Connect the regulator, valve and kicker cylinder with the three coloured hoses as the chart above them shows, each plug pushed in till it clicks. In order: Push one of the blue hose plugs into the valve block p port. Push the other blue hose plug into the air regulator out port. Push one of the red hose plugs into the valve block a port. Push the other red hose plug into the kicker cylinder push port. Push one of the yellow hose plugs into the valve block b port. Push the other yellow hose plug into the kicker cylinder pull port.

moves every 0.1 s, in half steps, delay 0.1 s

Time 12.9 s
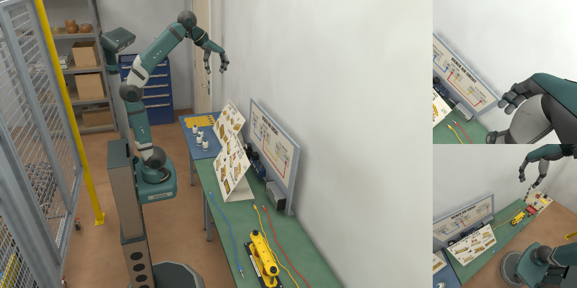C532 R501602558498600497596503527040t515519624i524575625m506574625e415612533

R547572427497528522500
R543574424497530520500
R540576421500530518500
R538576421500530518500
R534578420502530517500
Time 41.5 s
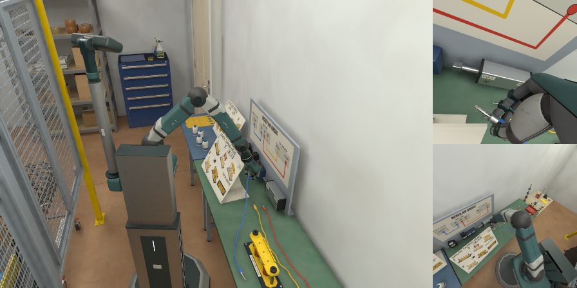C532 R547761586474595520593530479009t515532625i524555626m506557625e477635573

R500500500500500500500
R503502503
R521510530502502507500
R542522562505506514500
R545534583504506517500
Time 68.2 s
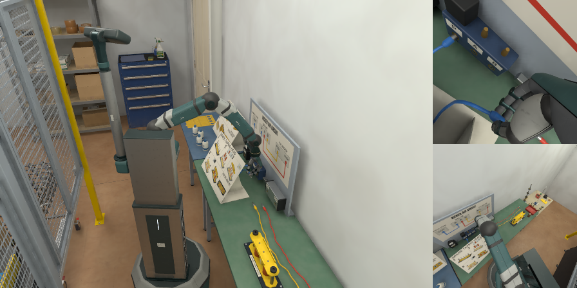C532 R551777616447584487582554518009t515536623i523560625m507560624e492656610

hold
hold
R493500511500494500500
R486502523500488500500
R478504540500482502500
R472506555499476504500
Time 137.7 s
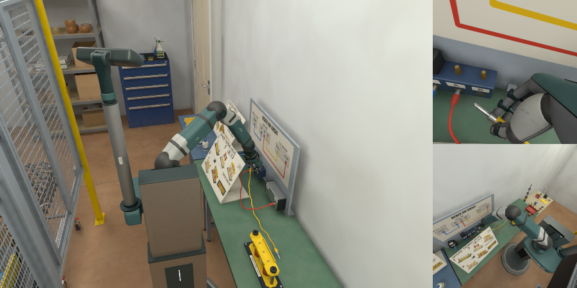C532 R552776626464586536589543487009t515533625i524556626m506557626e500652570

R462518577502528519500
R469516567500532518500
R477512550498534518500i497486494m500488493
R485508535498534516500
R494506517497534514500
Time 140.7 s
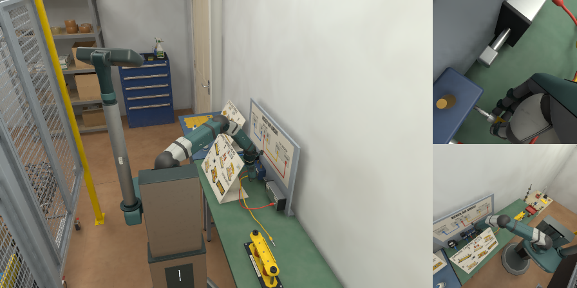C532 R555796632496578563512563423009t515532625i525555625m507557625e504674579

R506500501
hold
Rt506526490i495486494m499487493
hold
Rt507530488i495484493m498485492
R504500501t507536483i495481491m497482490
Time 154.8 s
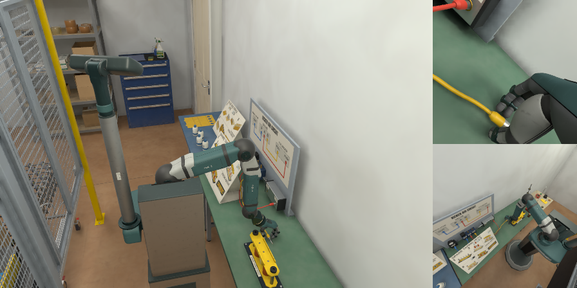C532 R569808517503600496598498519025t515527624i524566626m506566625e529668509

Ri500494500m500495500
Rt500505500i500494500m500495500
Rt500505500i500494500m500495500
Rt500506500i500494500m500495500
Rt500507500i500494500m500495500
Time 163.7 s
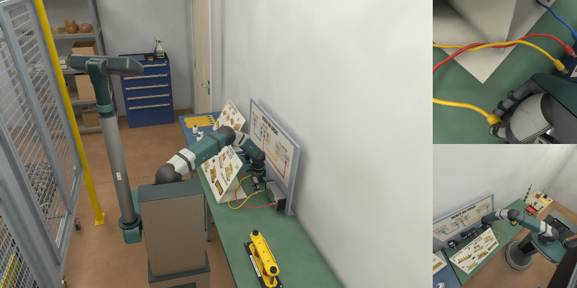C532 R562795593520582446483557580009t516531625i524554626m507555625e511677554

hold
hold
hold
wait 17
R502502507497506503500
R507504512497512505500
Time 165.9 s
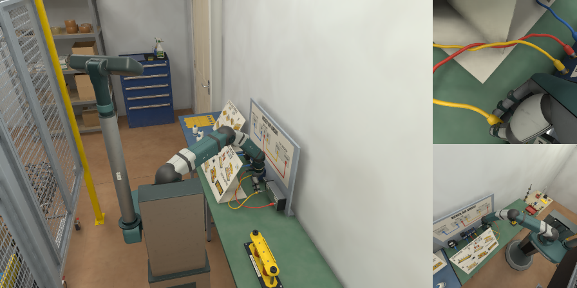C532 R562795593520582446483557580008t515531625i524554626m507555625e511678554

R510504511497510505500
R511500505
R510498502t505527490i497487494
R510498502
R510500502
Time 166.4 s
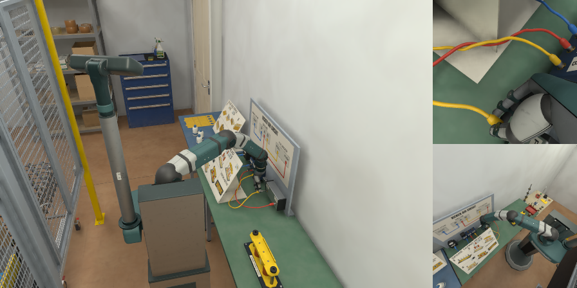C532 R564795595514581443485559580008t515531625i525554626m507555625e512683555

R510500502
R506500501
hold
hold
hold
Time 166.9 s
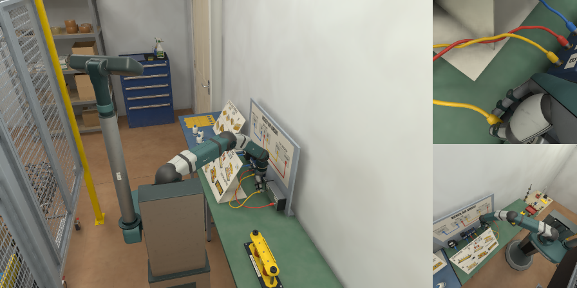C532 R566795595515581443485559580008t516531625i526554626m507555625e512685555

R506500501t506536484i494483492m497484491
R510500502t506538483i494482492
R512500503t506539482m497483490
R512498503m495483490
R512498503i500479489
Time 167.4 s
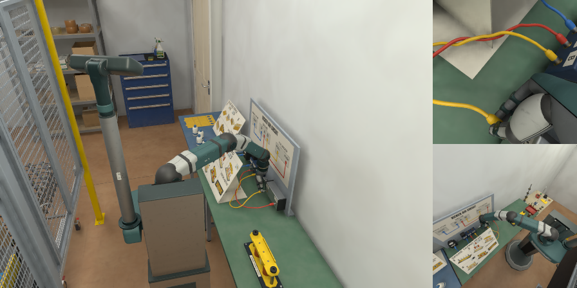C532 R567796596514581443485559579008t516532625i517555626m506555625e513687555

R512498503t506537482i501477488m499484491
R512498503
R512498501t503538482i497480490m498484491
Rt501538482i495482491
Rt500538482i495483492m499486493
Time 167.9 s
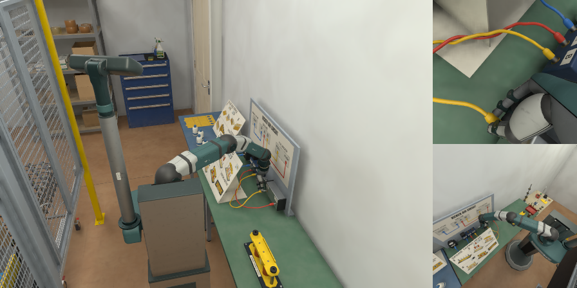C532 R569795596514581443485559580007t518531625i526553625m504554624e513689554

R504500499
R502500500i493486494m501487493
Rt501530488i494489495m502489494
Rt500511497i498497498m502496498
R500498498500498500500t501499500i501501500m501501500
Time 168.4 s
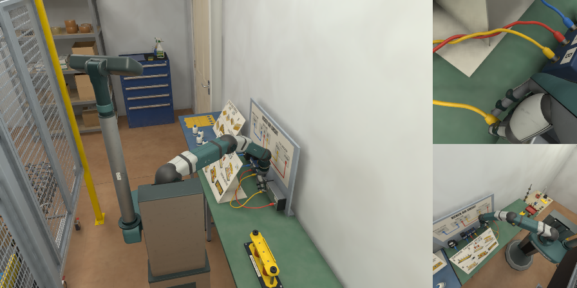C532 R569795596514581443485559580008t517531625i527553625m503554624e513689554

R490500489500490500500t500497500i501503500m500503500
R481502483500484498500t500495500i501504500m499505500
R479502485500488498500t499495499i500512500m501509500
R484500490t498499499i498511499m501509500
Rt498502499i497507500m503508500
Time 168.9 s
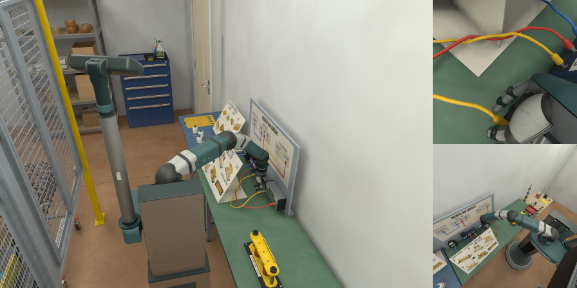C532 R566796593520581445479559578023t517526625i528564625m503564625e512683554

Ri497501500m503501500
Rt499503500
Rt500506500i498496500m502496500
Rt500505500i499496500m501496500
Rt500505500i499496500m500496500
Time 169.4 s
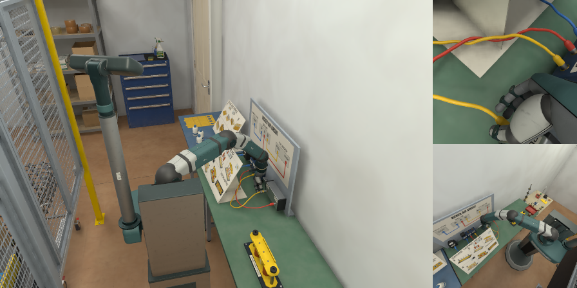C532 R566796593520581445479559578017t515532624i524563625m507564625e512683554

Rt500504500i500496500m500496500
Rt500504500i500496500m500496500
Rt500499500i500496500m500498500
Ri500496500m500501500
Ri500495500
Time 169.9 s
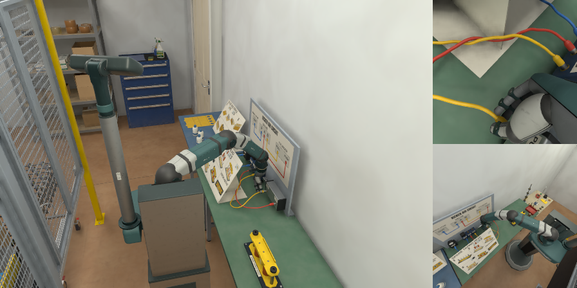C532 R566796594520581445479559578012t515532625i524557625m507561625e512683554

Ri500495500
Ri500494500
Rt500509498i499496499m500496499
Rt502525491i497489494m499489495
R500500498t504539481i495482490m499482491
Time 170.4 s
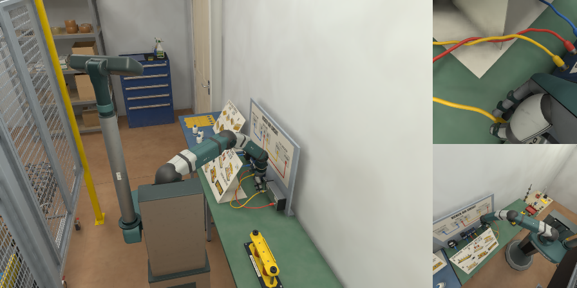C532 R566796594520581445479559578008t516534624i524554626m507559624e512683554

Rt505539479i495480490m499483491
R503500503t504532485i496483493m498486494
R507500504t504534483i497482492m496485493
R513500505t505538480i497479490m496483492
R519500507t506541476i499476488m499480489
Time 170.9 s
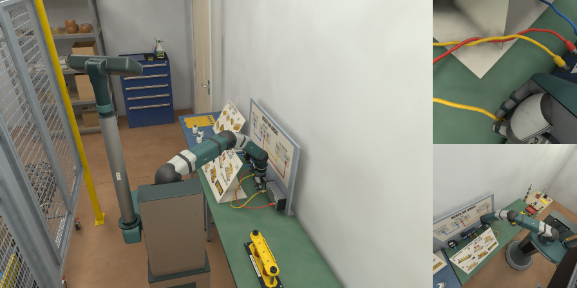C532 R565796594519581444479559578006t515536624i518556626m506558624e512684554

R523498508
R521498505
R524498504t503541476
R524498502
R526498504
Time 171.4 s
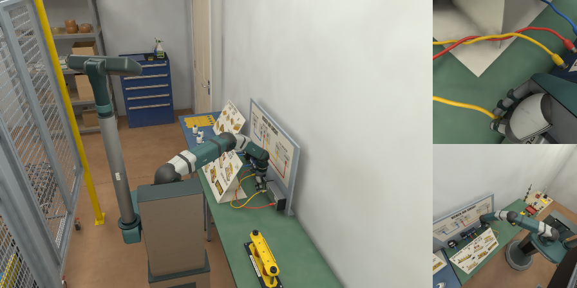C532 R567796594519581444479559578005t519537624i525555626m504559624e513686554

R528500505
R530500505
R524500504
R523502506
R523500506
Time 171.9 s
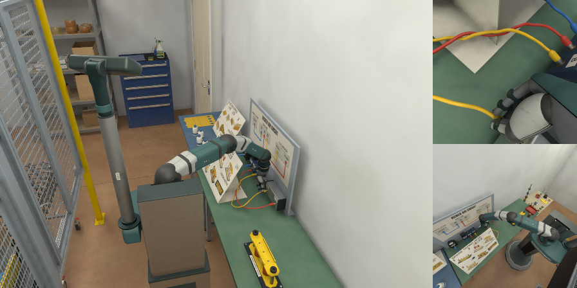C532 R570796595519581444479559578005t519537624i525555626m504558624e513689554

R523500506
hold
R516500502
R504500499
R499500498
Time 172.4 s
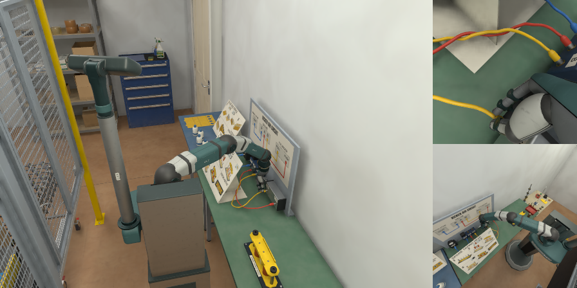C532 R569796595519581444479559578005t519537624i525555626m504558624e513688554

R495500497
hold
R497500495500500500500
hold
hold
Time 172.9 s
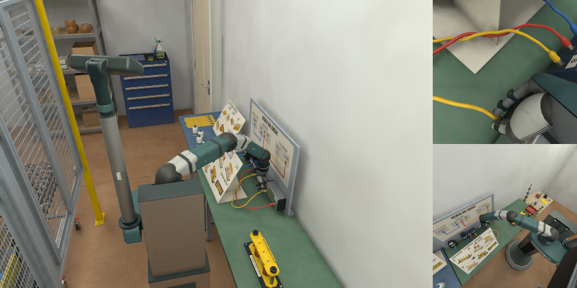C532 R569795595520581445479559578005t517537624i525555626m504559624e513686554

R500502498t504540478i494477489
Rt502530486i496485493m501485493
R500502498t499508497i499500498m502497498
R500500498t498492500i501513500m502507500
R497494503t498490501m502508501
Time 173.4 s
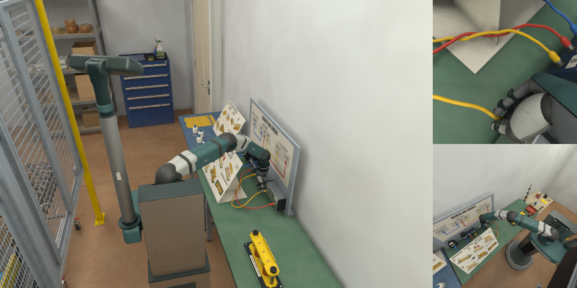C532 R569795595520581445479559578009t517535624i524559625m505561624e513686554

R492484508t497489501i499511500m502508501
R491474512t499493501i499503500m501504501
R489466512502500499500t500498500m500501500
R485454513505500495500t500501500m500499500
R476440515506502493500i500499500
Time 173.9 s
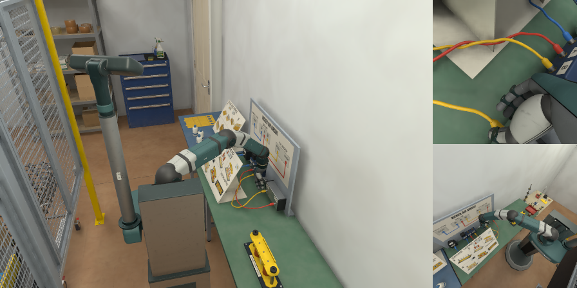C532 R567788597521581446480558579027t515526625i524567626m506568625e511678555

R466422521511504490500
R459410525513504489500t500495500i500505500m500505500
R455404524515504487500t500487500i500513500m500513500
R453406525515504487500t500495500i500505500m500504500
R451406525517504488500t500487500i500512500m500512500
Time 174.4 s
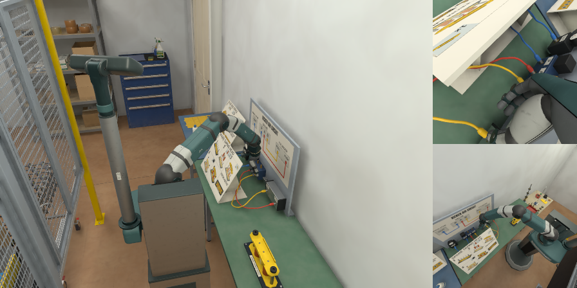C532 R556766603529585456488549586043t515518625i524576626m507576626e500653552

R446408526519504488500t500496500i500503500m500503500
R444410527522504487500t500485500i500514500m500515500
R441414529524504487500t500478499i500522499m500523499
R437420532526502488500t500476498i500524498m500525499
R430426534528500488500m500516499
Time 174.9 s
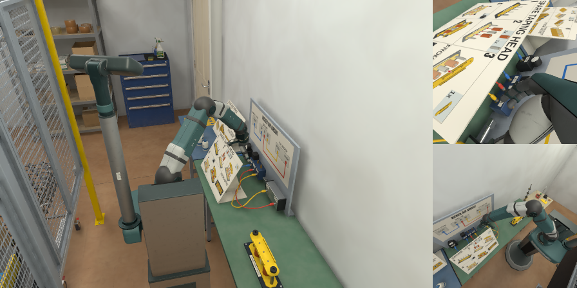C532 R542743611538589473496531595090t515495624i524600625m507600625e484633543

R419444538530498487500i500506499
R410466538531494489500
R408500539529492491500
R410532538524490494500
R415560535517488496500
